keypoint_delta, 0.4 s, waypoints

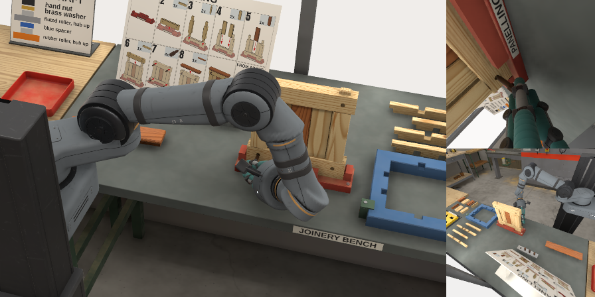R 94 1068 1199, -29 50 81, 26 86 -44, 16. Base. Camera 1914, 2 64 77, 100 -3 0

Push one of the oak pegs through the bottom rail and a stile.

R503500510502504499500496503 B500500500
